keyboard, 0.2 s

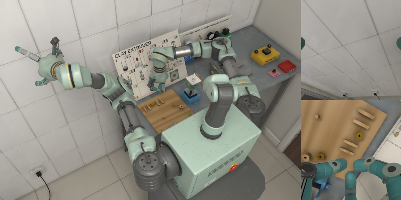R 56 1104 955, 0 100 0, -48 0 88, 11, tips 0 -15 144, 11 7 143, -12 6 143. L -395 694 727, -69 35 63, 68 2 74, 142, tips 0 82 147, 71 -41 147, -71 -41 147. Base. Camera 1236, 1 78 62, 100 -1 0

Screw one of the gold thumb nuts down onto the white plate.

R> a17 f35 s5 q1 z16 thumb 0 -12 4 index 12 7 6 middle -12 7 6
